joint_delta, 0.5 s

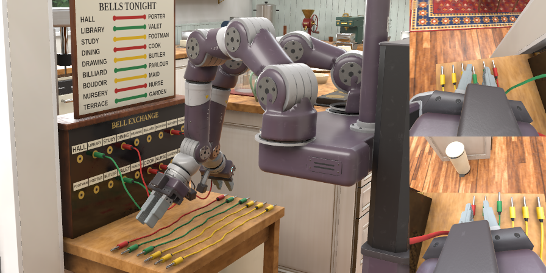R joints -17 71 17 81 105 -47 -15, 475 -231 56, 14 -70 -70, -98 -20 0, 27. L joints -20 52 36 88 98 -46 -6, 421 225 90, 19 69 -70, 96 -29 -2, 27. Torso joints 825. Base. Camera -532 1380 646, 55 -81 -22, -83 -56 1

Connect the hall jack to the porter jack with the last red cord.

R506512486481512497471500 L539655385341614473346500 B500500500
